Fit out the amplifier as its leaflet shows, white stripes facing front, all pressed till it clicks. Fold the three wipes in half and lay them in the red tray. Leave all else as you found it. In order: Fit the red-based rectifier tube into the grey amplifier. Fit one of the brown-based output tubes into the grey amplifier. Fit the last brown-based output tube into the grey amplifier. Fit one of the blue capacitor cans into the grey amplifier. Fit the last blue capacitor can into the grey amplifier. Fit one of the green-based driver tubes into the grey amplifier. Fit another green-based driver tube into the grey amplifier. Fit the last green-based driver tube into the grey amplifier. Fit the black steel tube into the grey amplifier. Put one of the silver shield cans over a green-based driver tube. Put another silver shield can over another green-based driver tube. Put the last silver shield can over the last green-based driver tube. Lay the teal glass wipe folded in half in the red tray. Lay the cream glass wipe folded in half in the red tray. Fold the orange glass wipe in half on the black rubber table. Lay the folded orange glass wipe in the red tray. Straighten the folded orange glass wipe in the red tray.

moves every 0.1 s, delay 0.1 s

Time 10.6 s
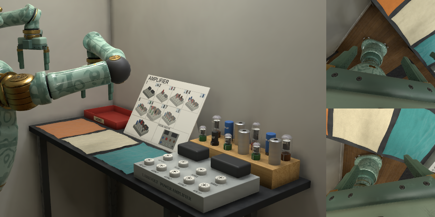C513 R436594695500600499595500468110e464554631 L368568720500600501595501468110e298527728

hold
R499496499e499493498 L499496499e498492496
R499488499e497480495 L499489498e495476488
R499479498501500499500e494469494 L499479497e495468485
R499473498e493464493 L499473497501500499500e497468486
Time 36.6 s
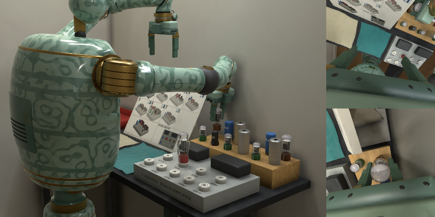C513 R556612695489598513578500563037e538559619 L503551690500600501573501432110e437505719

R499458499
R499457498500499500500
R498464490
R498473480500498500500
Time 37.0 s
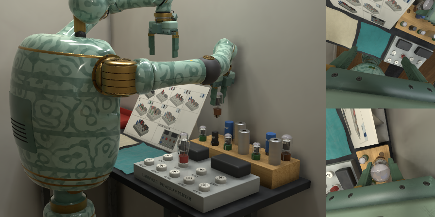C513 R555596693489599513577500564037e539551618 L503551690500600501573501432110e437505719

R498486468500496500500
R496495460500495501500e520498457
R495500454499495501500
R495501454499495501500
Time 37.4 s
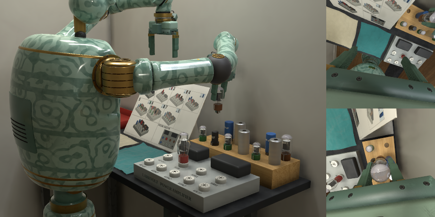C513 R554592681489598513574499568037e545549606 L503551690500600501573501432110e437505719

R495501454499495501500
R495501454500494501500
R495501454500494501500
R494502454499495501500
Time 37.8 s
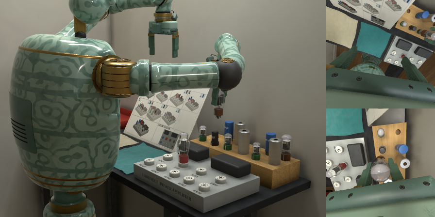C513 R553592660488598513568499574037e551551583 L503550690500600501573500432110e437505719

R491506456499495500500
R487510458499495500500
R485514459499494501500
R484516459499494501500
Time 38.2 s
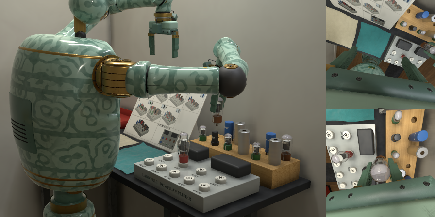C513 R549595644487599511563499578037e551552570 L503550690500600501573501432110e437505719

R484516459500495501500
R484515459500495500500
R484515461500495500500
R485514464499495501500
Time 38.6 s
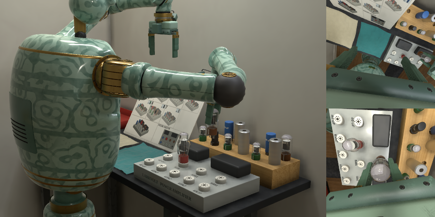C513 R543601628487599510557499582037e548555553 L503550690500600501573501432110e437505719

R488512469499496501500
R490510474500497500500
R491507481500498500500
R494504486500498500500
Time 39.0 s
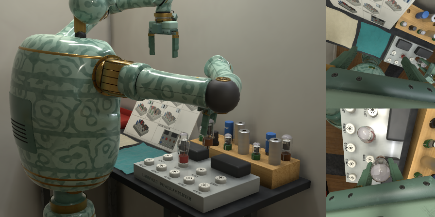C513 R538606615486599509552499585037e541556538 L503550690500600501573501432110e437505719

R497502492
hold
hold
hold
hold
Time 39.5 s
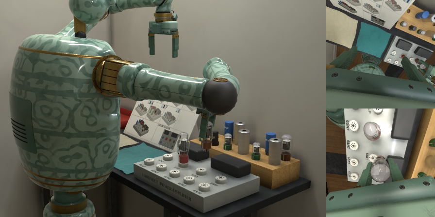C513 R538607613485598509551500586037e540556536 L503550690500600501573501432110e437505719

R498503497
R496506494500501500500
R494509490
R493511488500501500500
R493512488500502500500
